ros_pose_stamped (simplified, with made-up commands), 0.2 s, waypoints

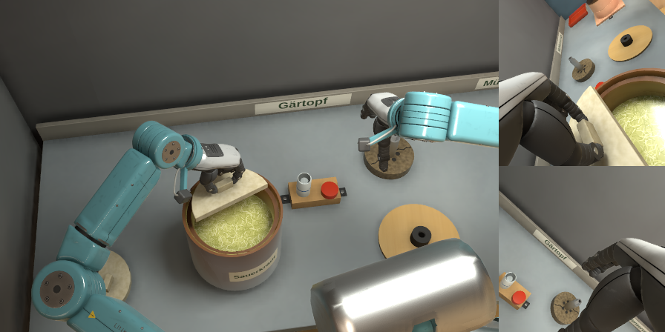R 501 -85 386, 0 0 -100, 100 0 0, 96, tips 15 -12 123, 21 106 124, 4 106 125. L 525 198 257, 0 -1 -100, -36 93 -1, 18, tips 15 -24 124, 15 -69 125, 6 -45 63. Base. Camera -90 213 1267, 54 -6 -84, -14 -99 -2
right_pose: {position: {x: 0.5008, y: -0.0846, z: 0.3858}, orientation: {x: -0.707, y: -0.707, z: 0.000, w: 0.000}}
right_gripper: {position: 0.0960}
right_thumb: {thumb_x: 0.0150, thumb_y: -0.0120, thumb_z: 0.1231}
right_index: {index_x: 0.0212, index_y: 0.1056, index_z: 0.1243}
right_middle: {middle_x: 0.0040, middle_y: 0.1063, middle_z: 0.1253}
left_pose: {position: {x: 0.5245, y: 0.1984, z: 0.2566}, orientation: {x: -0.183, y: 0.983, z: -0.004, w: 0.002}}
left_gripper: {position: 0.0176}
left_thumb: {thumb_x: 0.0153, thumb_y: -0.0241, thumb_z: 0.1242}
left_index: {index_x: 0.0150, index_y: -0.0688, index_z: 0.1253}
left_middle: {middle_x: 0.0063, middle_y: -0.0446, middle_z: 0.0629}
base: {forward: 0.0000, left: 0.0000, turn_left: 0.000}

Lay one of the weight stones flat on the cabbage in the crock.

right_pose: {position: {x: 0.5006, y: -0.0848, z: 0.3859}, orientation: {x: -0.707, y: -0.707, z: 0.000, w: 0.000}}
left_pose: {position: {x: 0.5236, y: 0.2001, z: 0.2101}, orientation: {x: -0.185, y: 0.983, z: -0.004, w: 0.002}}
left_gripper: {position: 0.0020}
left_thumb: {thumb_x: 0.0174, thumb_y: -0.0494, thumb_z: 0.1163}
left_index: {index_x: 0.0186, index_y: -0.0446, index_z: 0.1172}
left_middle: {middle_x: 0.0063, middle_y: -0.0446, middle_z: 0.0628}
base: {forward: 0.0004, left: -0.0003, turn_left: 0.000}
